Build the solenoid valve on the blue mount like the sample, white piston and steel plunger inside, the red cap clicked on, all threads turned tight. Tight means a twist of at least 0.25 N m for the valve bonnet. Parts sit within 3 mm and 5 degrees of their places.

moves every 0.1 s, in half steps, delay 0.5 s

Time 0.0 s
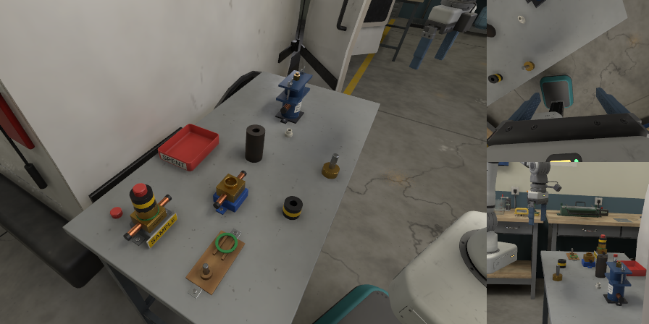C543 R623567418500600501583499555110e634485329

hold
B502500505
B507500518
B513500537
R496502500 B519501558
R496500500 B524501576
B527502588
R496500500 B528503595
B526503595
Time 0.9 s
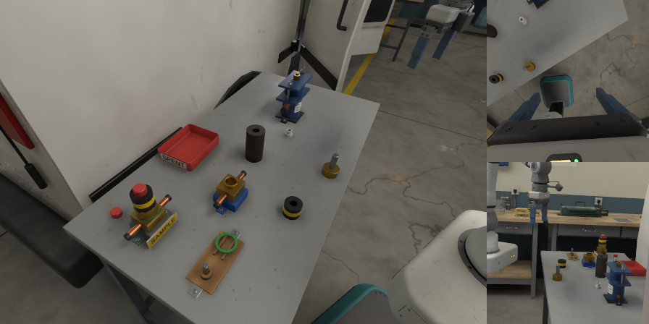C543 R619567420500600501582499557110e631485331

B523505586
B518506568
B510507545
R506500502
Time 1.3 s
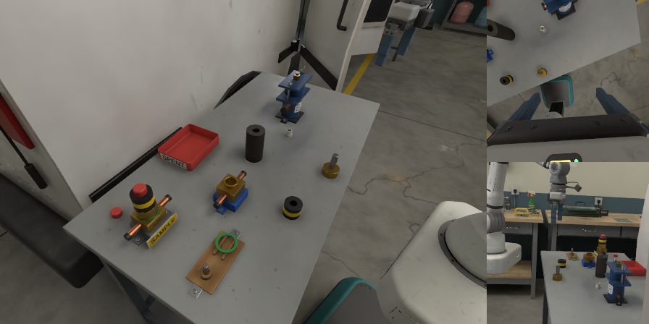C543 R593567422500600501572499570110e620485337

hold
R504498500
hold
hold
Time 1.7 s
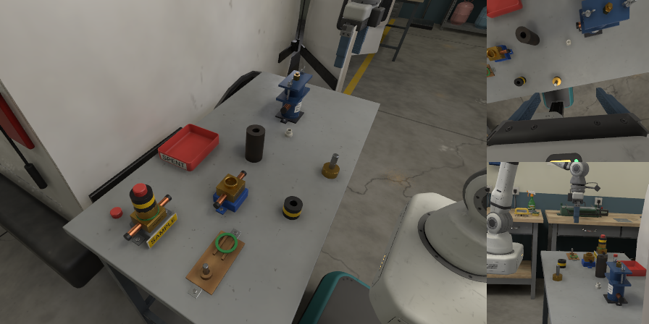C543 R569567420500600501559499581110e610485340

hold
R491508486500490500469 B500500500
R479520473500480500500
R460534452500474500500
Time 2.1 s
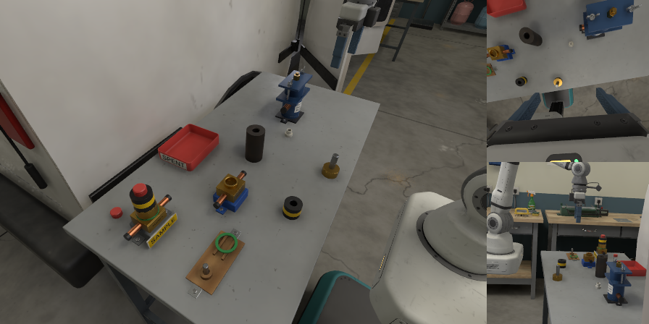C543 R569567420500600501559499581110e610485340

R449544438500474500500
R443550428500474500500
R441554425500474500500
R441554423500474500500
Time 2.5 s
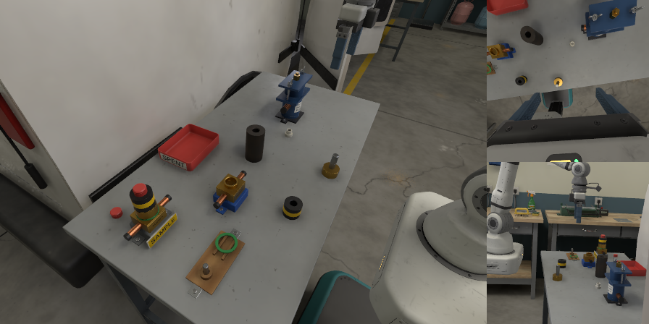C543 R567569417500600501553499585100e610485339

R441554423500476502500
R439554425498476502500
R439556425498474500500
R439556425500474500500
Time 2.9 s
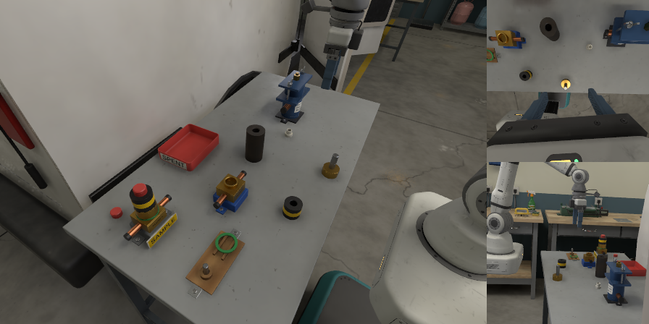C543 R555579404500600501536499593079e608485336

R441556425500474500500
R441554425498474502500
R441554425498474502500
R439554425500476502500
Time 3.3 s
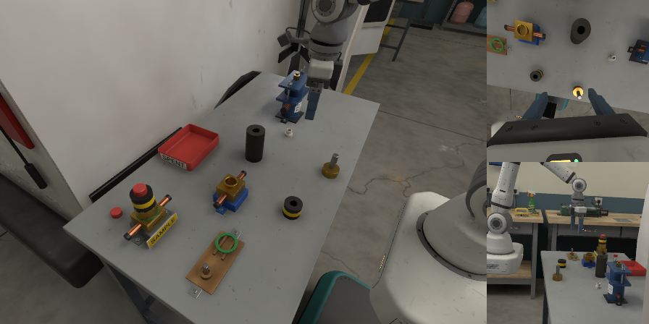C543 R543590388500600501519499598079e604485336

R439554425500476500500
R439556425500474500500
R439556427498474500500
R441554425498474502500
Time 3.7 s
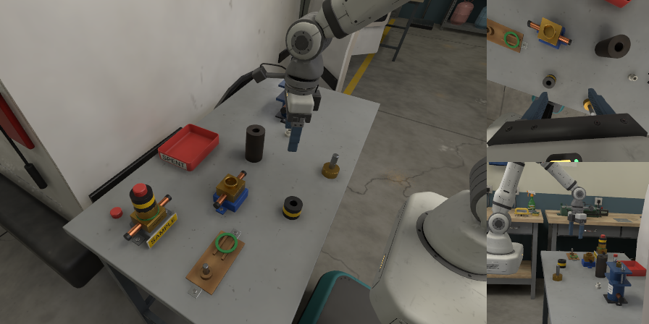C543 R529603371500600501498499600079e595487336

R441554425498476502500
R441556425500474502500
R441558427500474500500
R443560432500474500500
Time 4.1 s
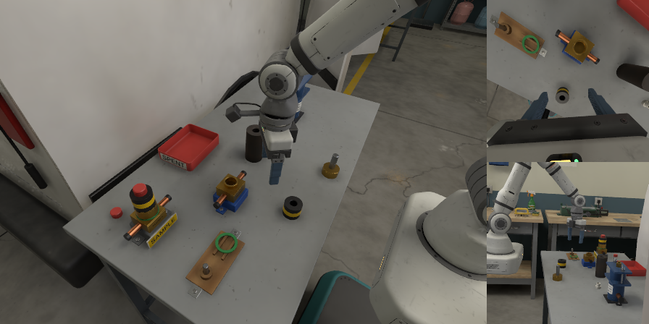C543 R517613357500600501483499598079e581492335

R451560440498476500500
R464556456498476502500
R477548471500474502500
R487536485500474502500
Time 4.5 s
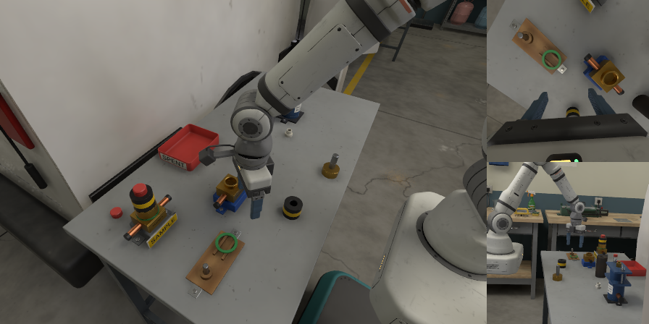C543 R503626340500600501463499593079e567498331

R494524492500476500500
R498514498498484500500
R500508498500490500500
R502502500500496500500
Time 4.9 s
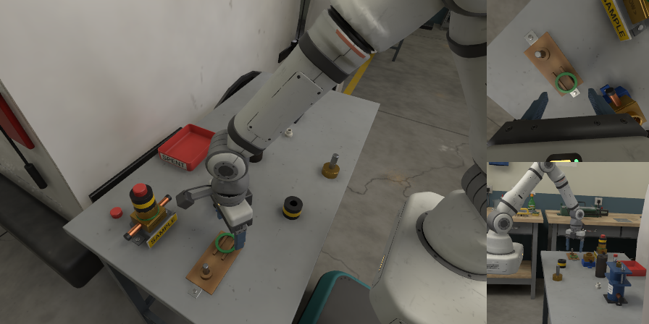C543 R497636332500600501449499586079e556506327

R502500500
hold
R500500500
R500502500500500500489
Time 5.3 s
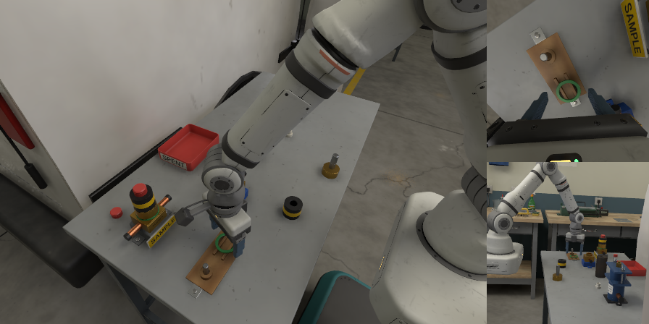C543 R496640331500600501438499578079e553509327

R500508500
R498516502
R498516502
R500512502
R500506500
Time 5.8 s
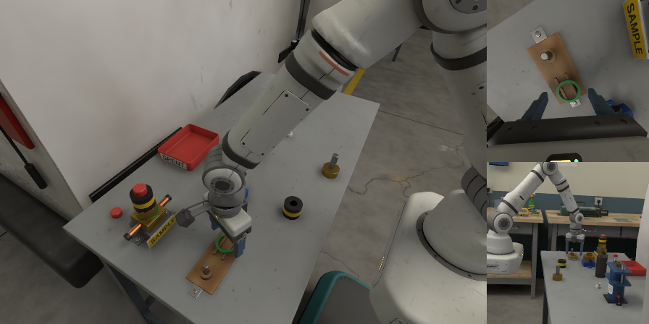C543 R496640331500600501438499578079e553509327

hold
hold
R500498500500500500481
hold
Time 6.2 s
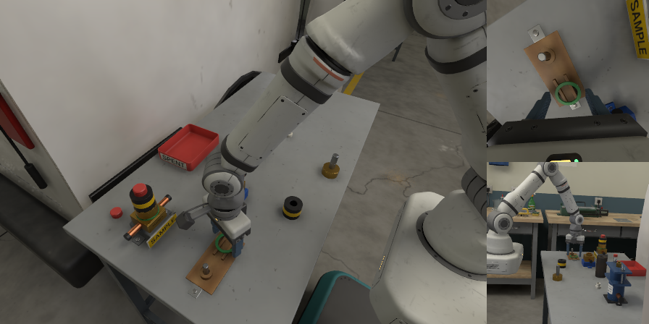C543 R496643332500600500438500578068e551510327

hold
hold
hold
R502500500500500500495
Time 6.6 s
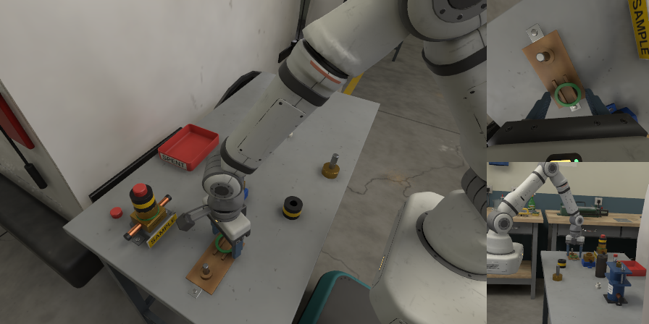C543 R496643332500600501438499578068e551511327

hold
hold
R500500500
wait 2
R500482502500500500490
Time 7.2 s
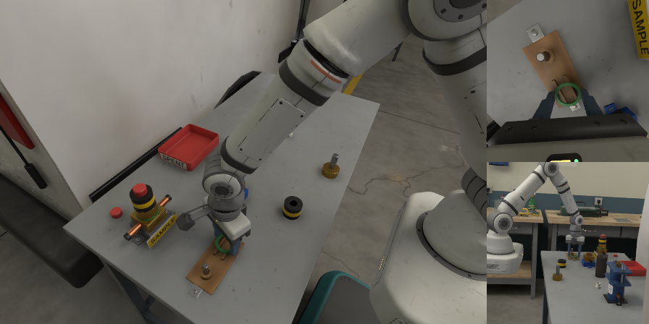C543 R496643332500600500438499578052e551510327

R500460506
R501438528
R502428554
R502432582
R502444596
R503460604
R504472602
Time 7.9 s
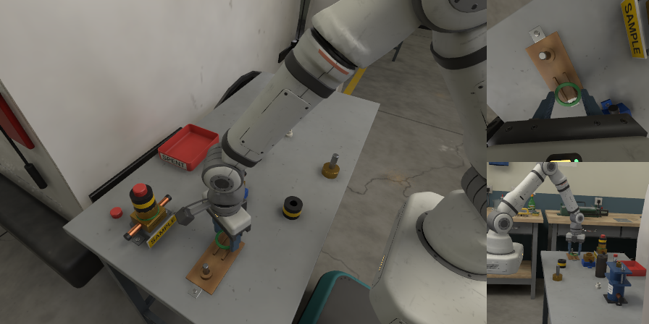C543 R496636334500600501438499578052e555507328

R504486588
R503500568
R502512542
R501516522
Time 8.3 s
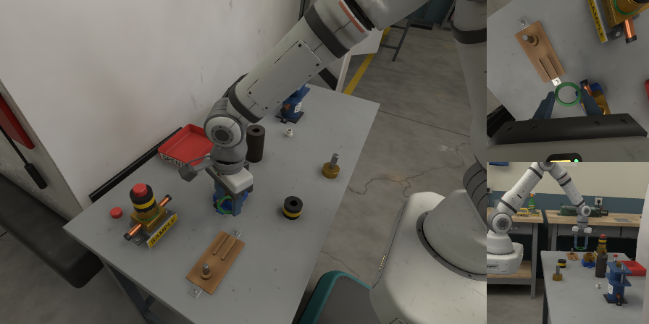C543 R497624352500600500438500578052e562502336

R500514508
R500508502
R500504500
hold
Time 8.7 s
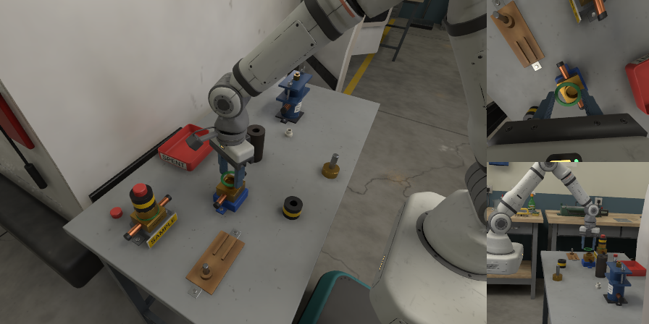C543 R498624367500600500438500578052e562504343

hold
hold
R498508498
R496514498
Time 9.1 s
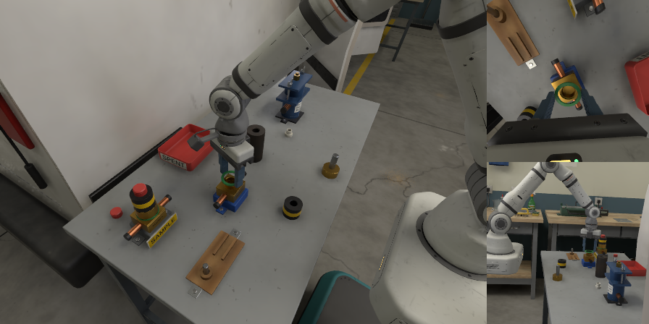C543 R498626368500600501438499578052e561505344

R496516498
R498512500
R502508502
R504506502
R504508502
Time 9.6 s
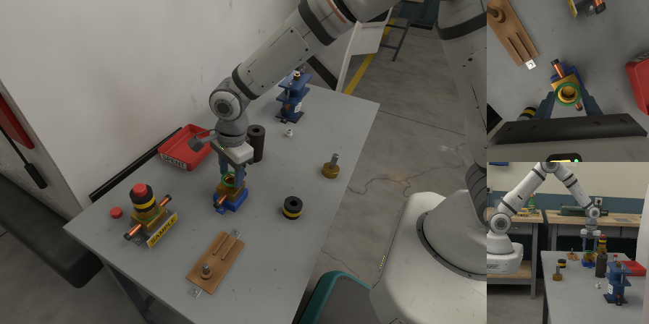C543 R497627368500600501438499578052e560505344

R500510500
R500510498
R500508498
R500506500
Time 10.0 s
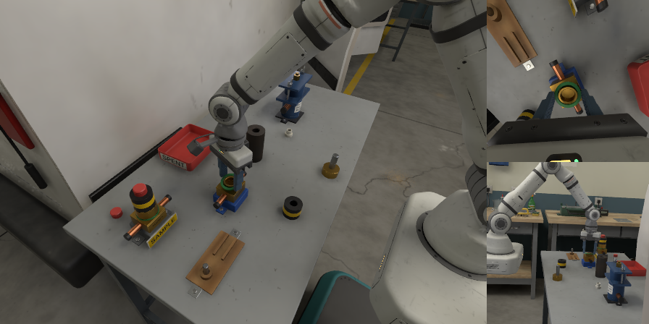C543 R497629368500600501438499578052e559506344

R500504500
hold
hold
R500504500500500500514
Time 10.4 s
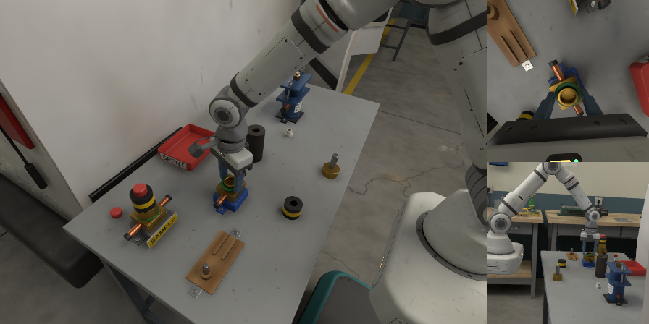C543 R497631368500600501438499578052e558507345

hold
hold
hold
hold
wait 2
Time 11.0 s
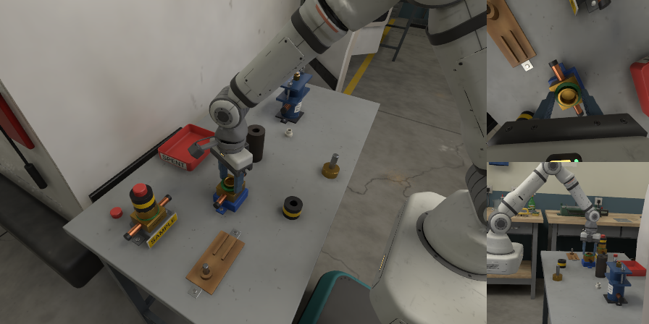C543 R497631368500600501438499578061e558507345

hold
R500482502500500500481
R506462504
R533446517502498498500
R561446531
R584462548502498496500
R595482560504498496500
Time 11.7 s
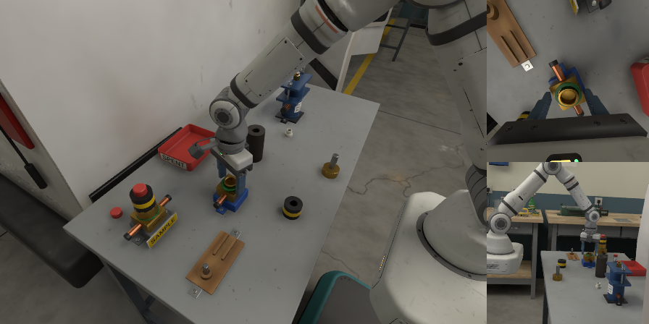C543 R497630368500600501438499578066e559507345

R595498568504498496500
R589504574504498496500
R584508582504498496500
R578508589504496496500
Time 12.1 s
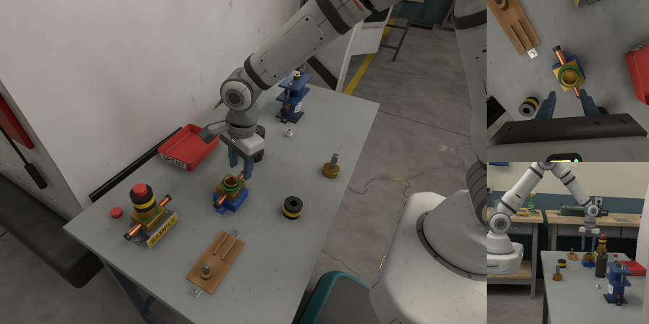C543 R508620374501600502437499578047e569499345

R570508593
R562508599504498496500
R553508604504498496500
R545510608504498496500
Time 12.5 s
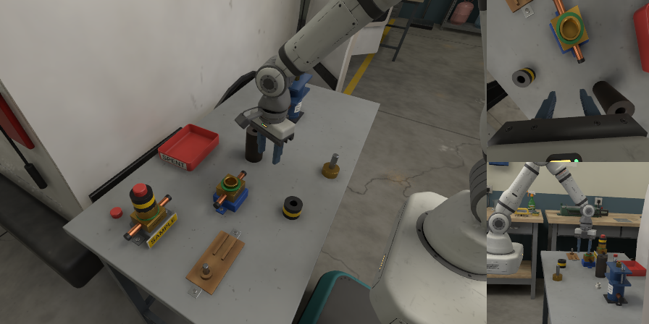C543 R529621391504600505435499576047e578496350

R535512611504498496500
R529516613504498496500
R519526609504498496500
R512534602506498496500
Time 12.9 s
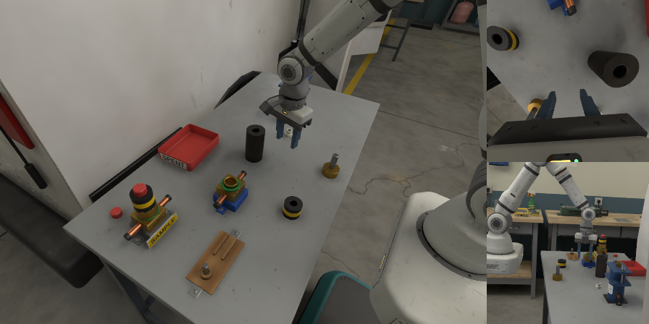C543 R540623408506600506434499575047e582498359

R508542580506496496500
R502544554
R501538530504498498500
R499528512504498496500
